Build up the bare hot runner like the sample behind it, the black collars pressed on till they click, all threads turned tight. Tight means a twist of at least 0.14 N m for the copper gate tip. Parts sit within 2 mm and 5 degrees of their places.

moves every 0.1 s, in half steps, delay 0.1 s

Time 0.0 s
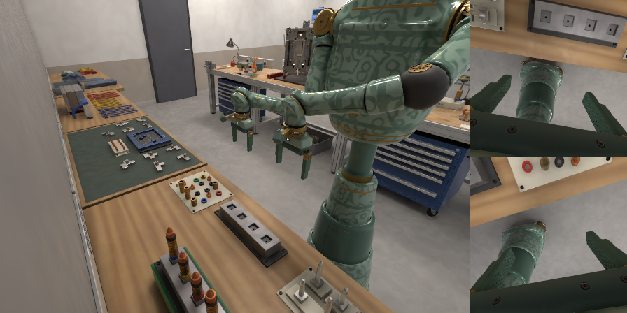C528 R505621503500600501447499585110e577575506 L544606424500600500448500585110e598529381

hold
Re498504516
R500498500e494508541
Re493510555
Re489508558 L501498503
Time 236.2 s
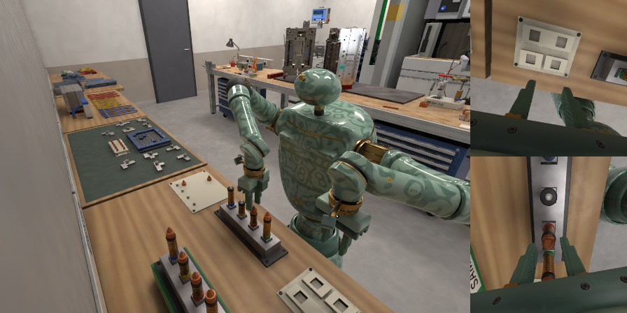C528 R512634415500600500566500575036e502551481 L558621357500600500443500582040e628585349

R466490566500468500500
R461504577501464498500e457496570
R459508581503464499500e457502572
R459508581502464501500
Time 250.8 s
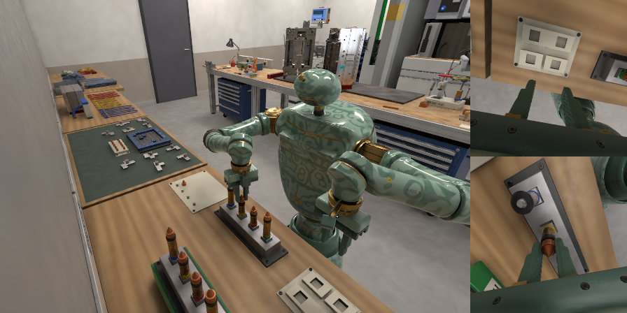C528 R502641429500600500593500538021e475608492 L558621357500600500443500582040e628585349

R500500500500588500500
R500500500500608500500
R500500500498610499500e496462509
R500500500498610499500
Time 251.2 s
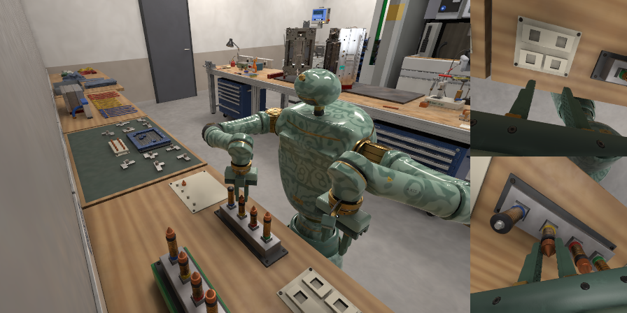C528 R502641429500600500597500475021e474601493 L558621357500600500443500582040e628585349

R500500500500612500500
R500500500500612500500
R500500500500610500500
R499500502498610499500
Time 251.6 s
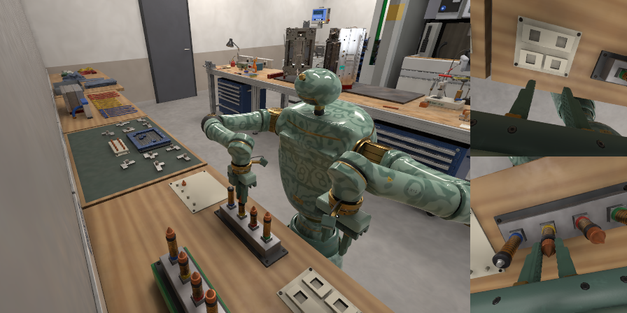C528 R502641429500600500547500412021e474592495 L558622357500600500443500582040e628585349

R499500502498612499500
R500502500500612500500
R500502500500610500500
R500502500500612500500
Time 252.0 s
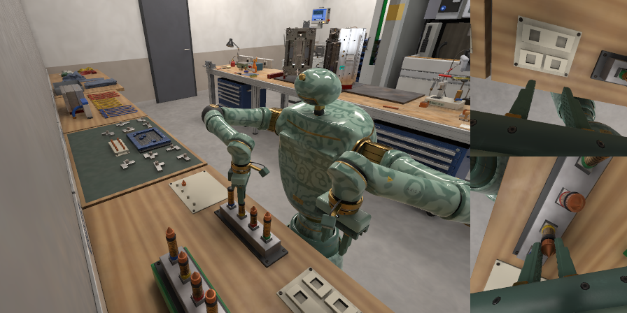C528 R502641429500600500466500406021e475582496 L558621357500600500443500582040e628585349

R499502502500612500500
R499502502500610500500
R499502502500610500500
R499502502500612500500
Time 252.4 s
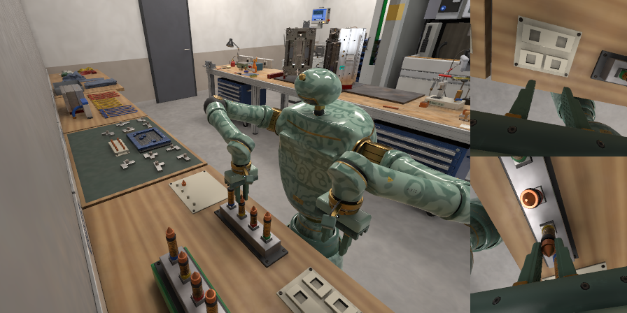C528 R502641429500600500408500462021e478573495 L558621357500600500443500582040e628585349

R499502502500612500500
R501502503500610500500
R501504503502610501500
R501504503502610501500
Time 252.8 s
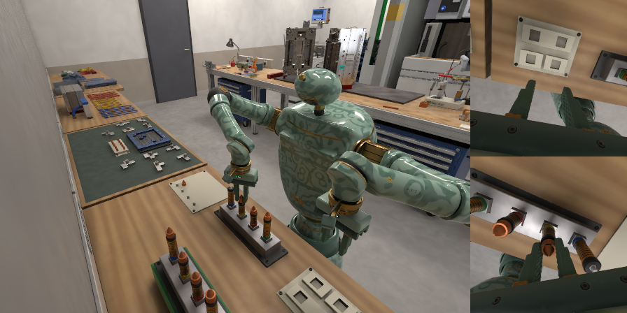C528 R502641429500600500410501543021e483563495 L558621357500600500443500582040e628585349

R501504503500612500500e526470491
R501504503500612500500e512486496
R501504503500610500500e502500497
R502504501500610500500e508492496
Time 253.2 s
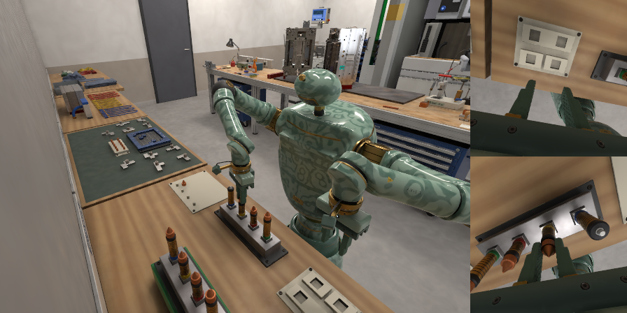C528 R502641429500600500471500596021e487557494 L558621357500600500443500582040e628585349

R502504501500612500500
R502504501500612500500
R501504503500604500510
R499504502500564500509
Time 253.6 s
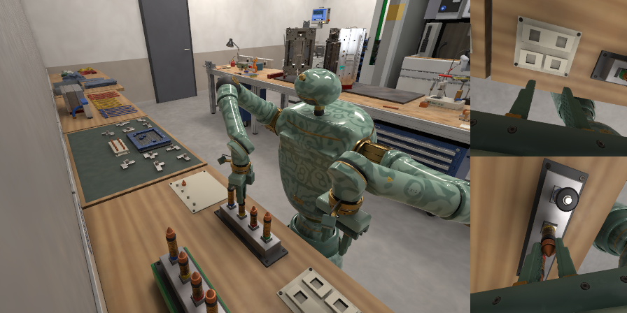C528 R502641429501600500551500586021e492552492 L558621357500600500443500582040e628585349

R500504500502522501500
hold
hold
R502498501
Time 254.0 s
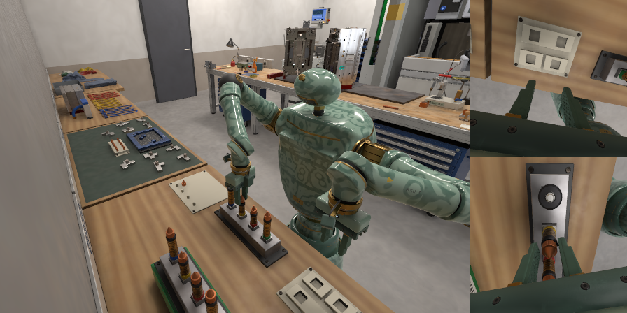C528 R502642429500600501566499575030e495550490 L558621357500600500443500582040e628585349

hold
hold
R502498501500454500500
R502498501500410500500
R501500503500392500500
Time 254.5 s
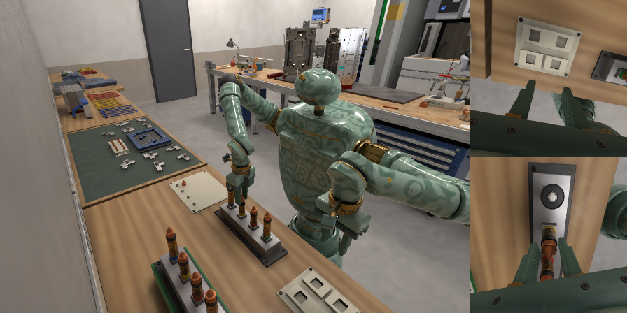C528 R502641429500600500556500583030e494551491 L558621357500600500443500582040e628585349

R500500500500390500500
R500500500500390500500
R502500501500392500500
R502500501500392500500
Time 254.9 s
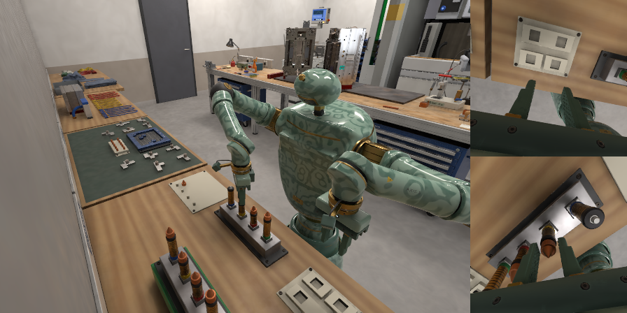C528 R502641429500600500468500595030e483563494 L558621357500600500443500582040e628585349

R502498501500392500500
R500498500500392500500
R500500500500390500500
R502500501500392500500
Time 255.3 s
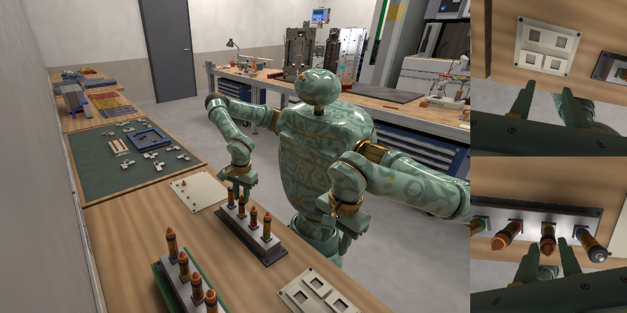C528 R502641429500600500414500551030e479570495 L558621357500600500443500582040e628585349

R502500501499392502500
R502500501499390502500
R502500501502390501500
R500498500502392501500
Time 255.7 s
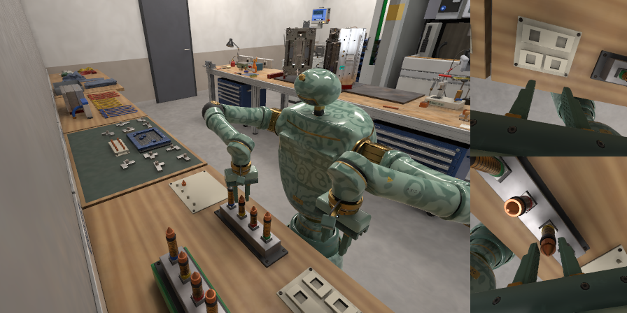C528 R502641429500600500404500472030e475580496 L558621357500600500443500582040e628585349

R500498500500392500500
R502500501499392502500
R502500501499390502500
R502500501500392500500
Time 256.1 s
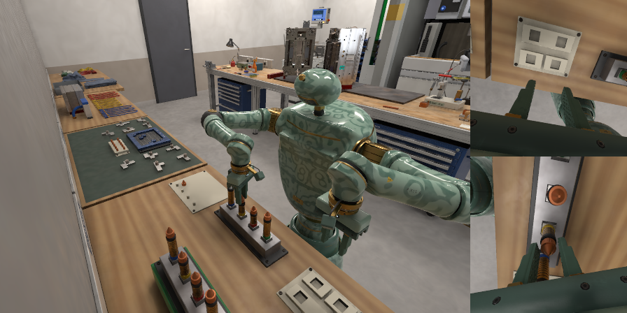C528 R502641429500600500455500411030e474588495 L558621357500600500443500582040e628585349

R500500500500392500500
R500498500499390502500
R502498501499390502500
R502500501500392500500e504546491
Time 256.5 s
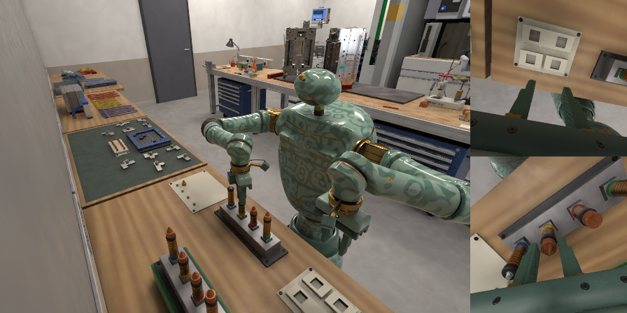C528 R502641429500600500534500406030e473597494 L558621357500600500443500582040e628585349

R502500501502392501500
R500500500499392502500
R502498501499390502500
R502498501499390502500e504512498
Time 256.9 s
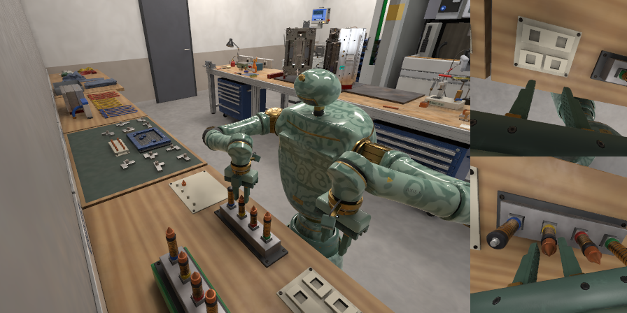C528 R502641429500600500592500460030e474606492 L558621357500600500443500582040e628585349

R500500500500398500500e500494500
R500500500500438500500
R500500500500478500500
R502498501
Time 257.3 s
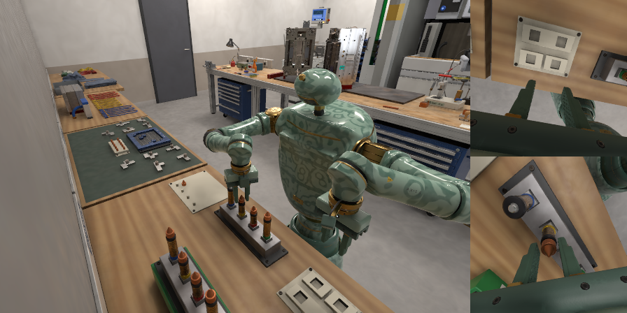C528 R502641429500600500596500526030e475608492 L558622357500600500443500582040e628585349

R501498503500500500471
hold
hold
hold
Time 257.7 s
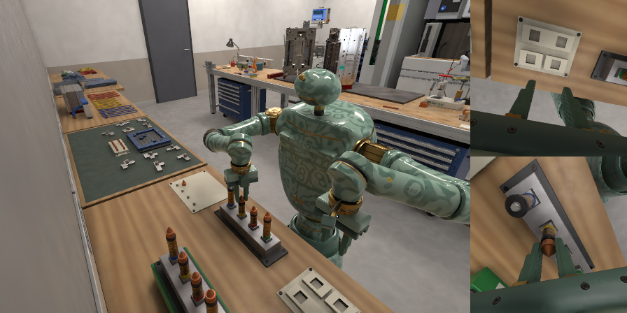C528 R502641429500600500596500528021e475608492 L558621357500600500443500582040e628585349

R500500500500508500500
R500500500500546500500
R502500501500588500500
R502500501500608500500
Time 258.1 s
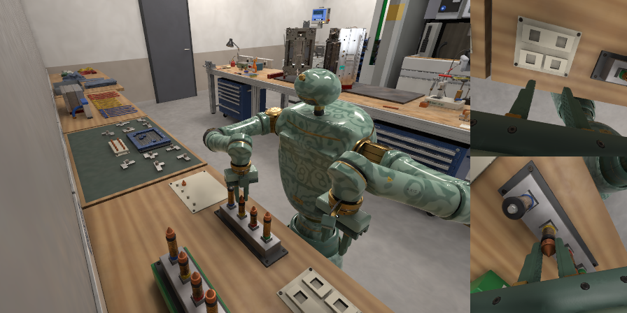C528 R502641429500600500599500514021e474606492 L558621357500600500443500582040e628585349

R500500500500610500500
R500500500500610500500
R500500500500612500500
R500500500500612500500
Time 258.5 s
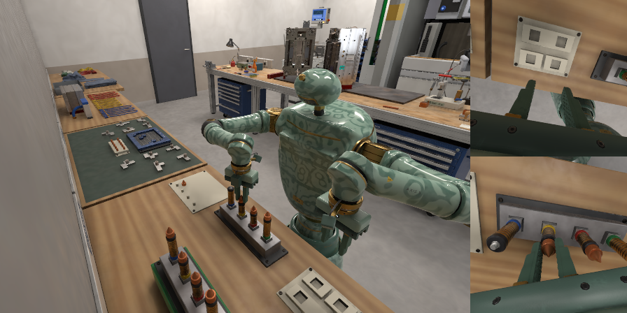C528 R502641429500600500578500438021e473596494 L558621357500600500443500582040e628585349

R499502502501612498500
R499502502500612500500e504462505
R499502502500610500500
R500502500500610500500
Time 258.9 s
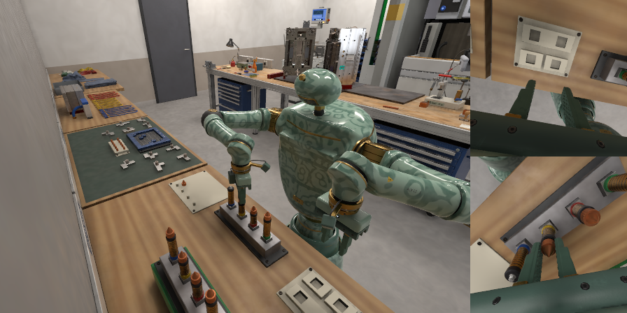C528 R502641429500600500506500400021e474586495 L558621357500600500443500582040e628585349

R499502502500610500500
R499502502500610500500
R499502502500612500500
R499502502500612500500
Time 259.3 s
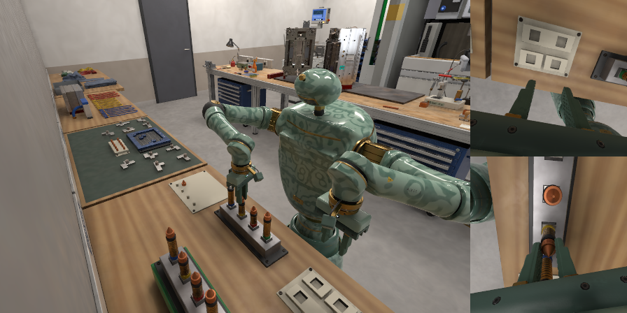C528 R502641429500600500430500428021e476577496 L558621357500600500443500582040e628585349

R499502502500610500500
R499504502500610500500
R501504503500610500500
R501504503502612501500
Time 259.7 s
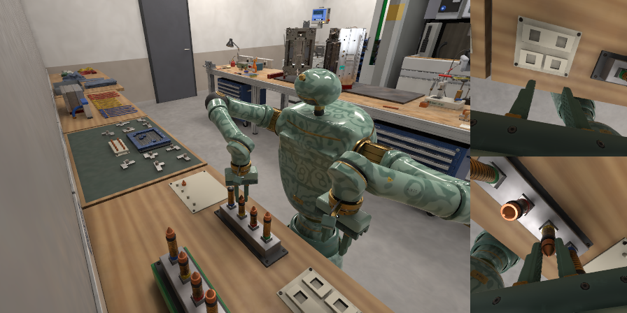C528 R502641429500600500400500503021e480567495 L558621357500600500443500582040e628585349

R501504503502612501500
R501504503500610500500
R501504503500610500500e517480493
R501504503500610500500e505496496
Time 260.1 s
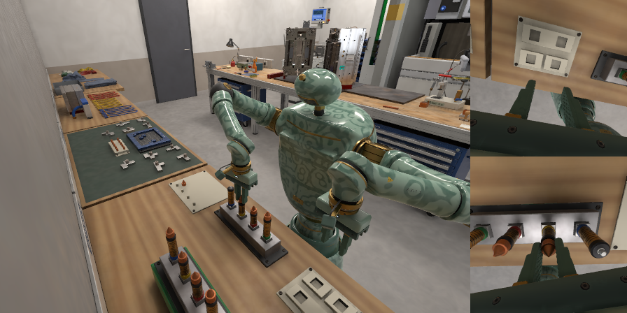C528 R502641429500600500435501576021e486558494 L558621357500600500443500582040e628585349

R502504501500610500500e504496498
R502504501500610500500
R502504501500610500500
R502504501500612500500
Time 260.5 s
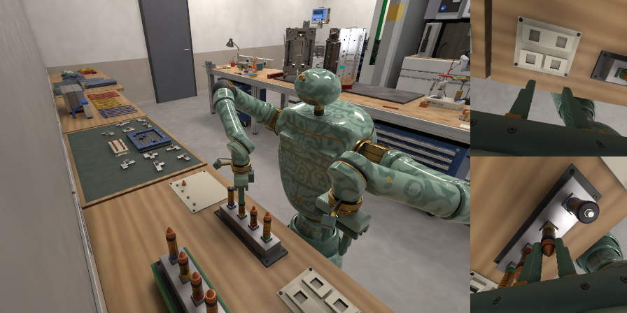C528 R502641429500600500513500599021e489555493 L558621357500600500443500582040e628585349

R502504501500604500510
R499504502500564500508
hold
R502500501500502500500
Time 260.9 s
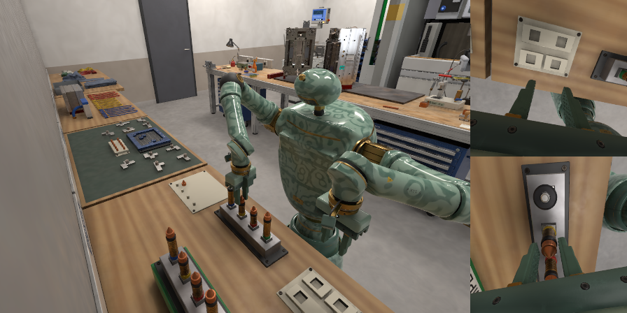C528 R502642429500600500573500568029e496549490 L558622357500600500443500582040e628585349

hold
hold
hold
hold
R502498501500454500500
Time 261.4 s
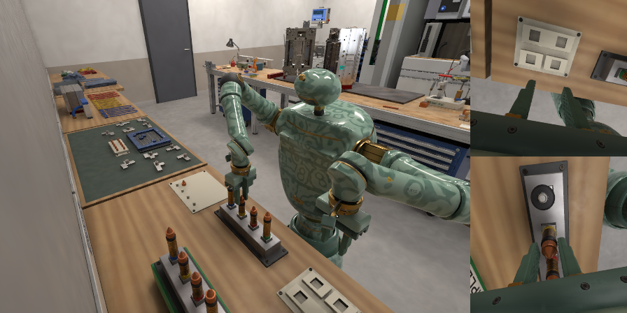C528 R502642429500600500574500567029e496549490 L558621357500600500443500582040e628585349

R502498501500408500500
R500498500500390500500
R500500500499390502500
R502500501500390500500
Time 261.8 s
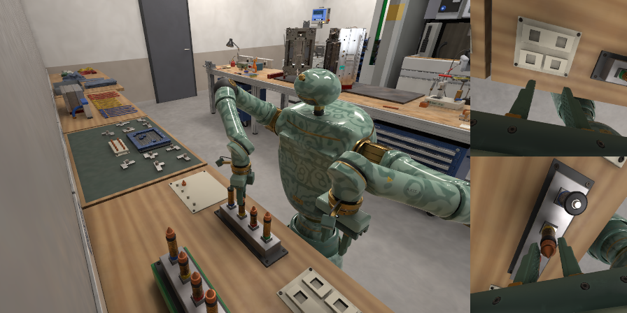C528 R502642429500600500509500600029e487557493 L558621357500600500443500582040e628585349

R502498501502390501500
R500498500500390500500
R500500500500390500500
R502500501500388500500
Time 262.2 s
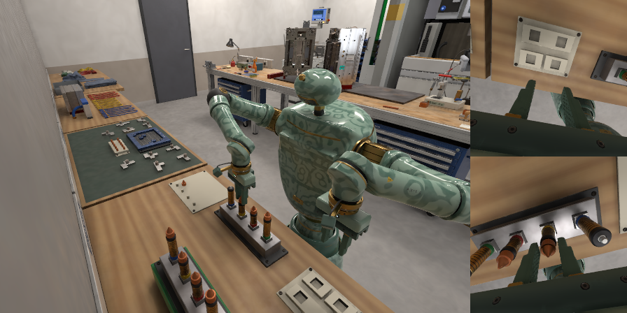C528 R502642429500600500441500580029e482564495 L558621357500600500443500582040e628585349

R502500501500388500500
R502500501500390500500
R500500500499390502500
R500498500499390502500
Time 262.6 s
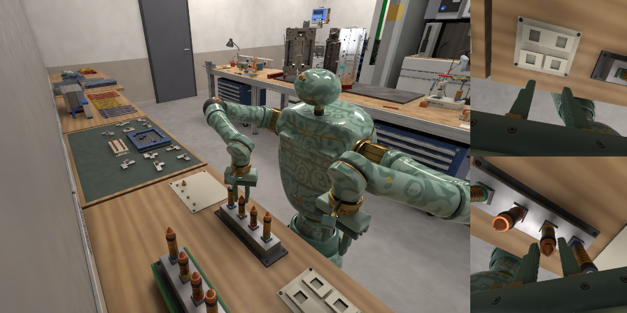C528 R502642429500600500400500510029e477574496 L558621357500600500443500582040e628585349

R502498501502390501500
R502500501502390501500
R502500501500390500500
R502500501500390500500
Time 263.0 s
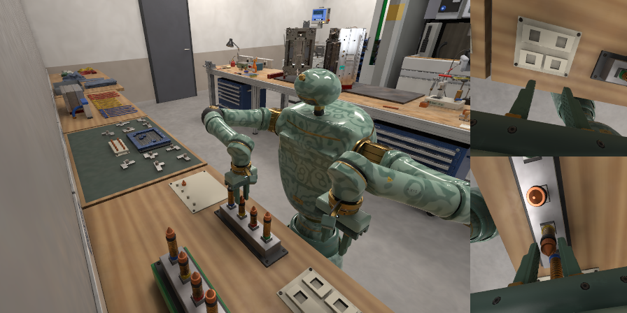C528 R502642429500600500425500434029e475583495 L558621357500600500443500582040e628585349

R502500501499388502500
R500498500499390502500
R500498500500390500500
R502500501500388500500
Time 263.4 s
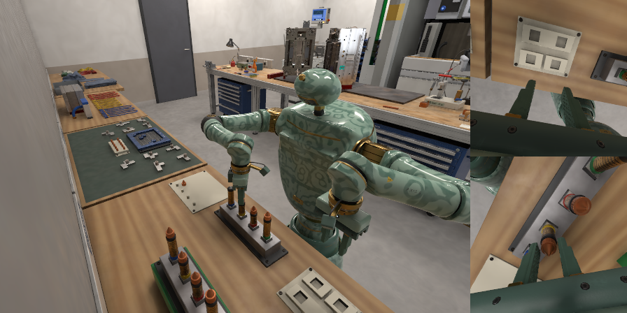C528 R502641429500600500498500400029e473592495 L558621357500600500443500582040e628585349

R502500501499390502500
R502500501499390502500e504546491
R502498501499390502500
R500500500500390500500
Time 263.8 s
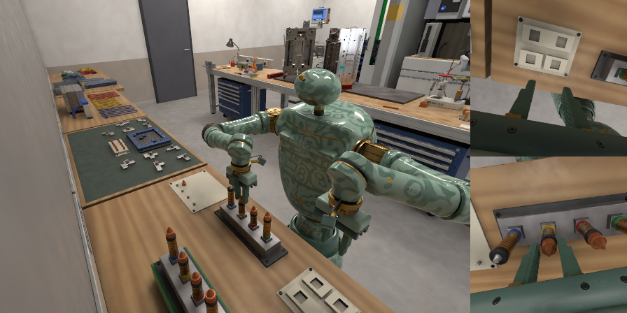C528 R502642429500600500573500432029e474602493 L558621357500600500443500582040e628585349

R500500500501390503500
R502500501501390503500e503512495
R502498501500398500500e500502500
R499498502500434500500
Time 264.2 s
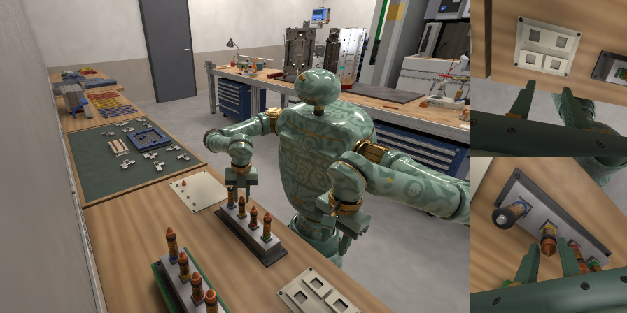C528 R502642429500600500600500506029e475608492 L558621357500600500443500582040e628585349

R500500500500476500500
R502500501
R502498501500502500471
hold
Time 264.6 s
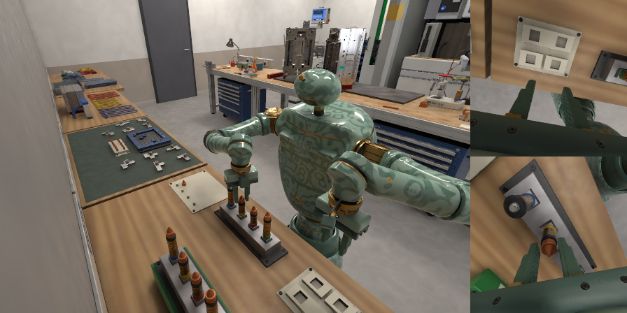C528 R502641429500600500597500526029e475609492 L558621357500600500443500582040e628585349

R502500501500500500500
hold
R502500501500508500500
R500500500500546500500
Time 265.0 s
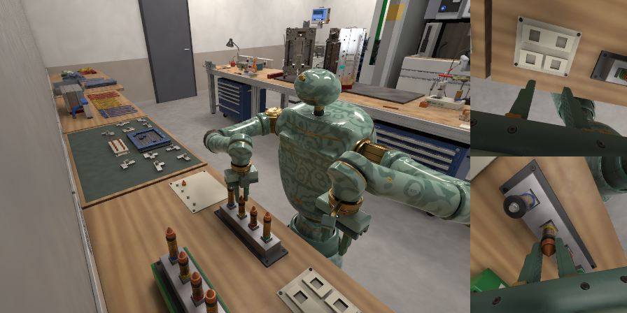C528 R502641429500600500597500525021e475608492 L558621357500600500443500582040e628585349

R500500500500588500500
R500500500500608500500
R500500500498610499500
R500500500498612499500
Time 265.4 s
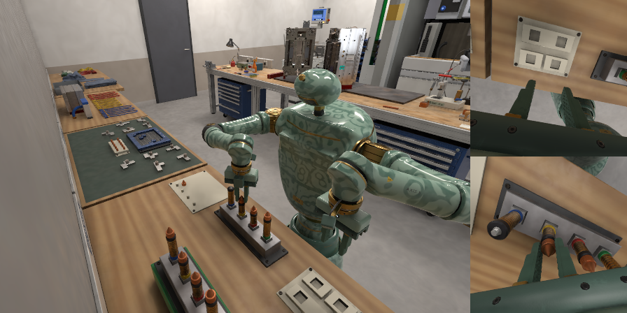C528 R502641429500600500593500462021e474602493 L558621357500600500443500582040e628585349

R500500500500612500500
R500500500501610498500e501464506
R499502502498610499500
R499502502498612499500
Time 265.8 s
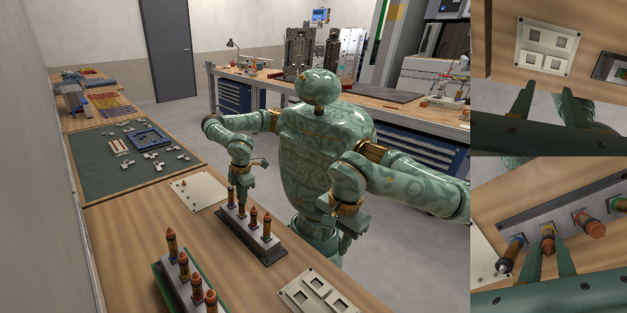C528 R502641429500600500534500406021e474592494 L558621357500600500443500582040e628585349

R500502500500610500500
R500502500501610498500
R500502500500612500500
R499502502500612500500
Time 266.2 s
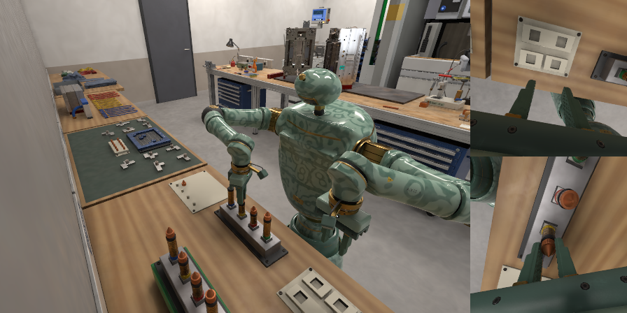C528 R502641429500600500454500411021e475583495 L558622357500600500443500582040e628585349

R499502502500610500500
R499502502500610500500
R499502502500610500500
R501502503500612500500
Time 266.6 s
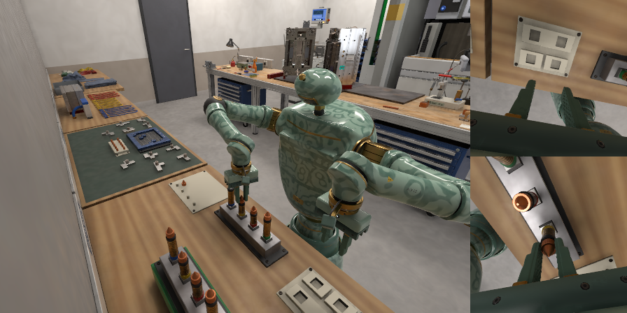C528 R502641429500600500403500475021e478573495 L558621357500600500443500582040e628585349

R501504503500612500500
R501504503500610500500
R501504503500610500500
R501504503500610500500
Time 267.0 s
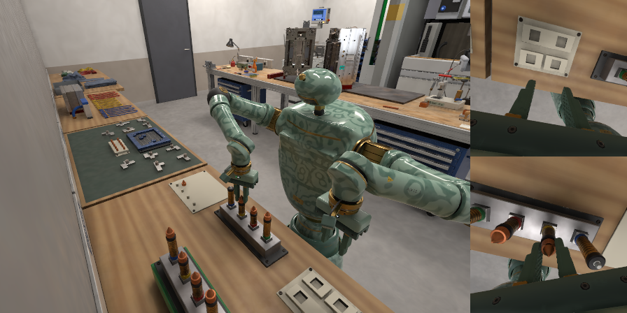C528 R502641429500600499416500555021e482564495 L558621357500600500443500582040e628585349

R500504500502610501500e527468489
R502504501503610499500e516484491
R501504503500612500500e504496498
R501504503500612500500e507490500
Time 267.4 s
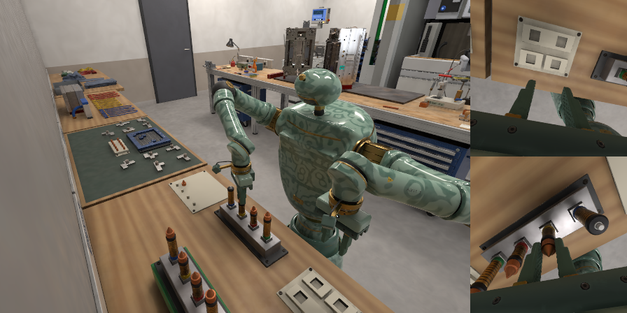C528 R502641429500600500484500599021e487557493 L558621357500600500443500582040e628585349

R501504503500610500500
R502504501500610500500
R502504501500602500510
R499504502500564500508
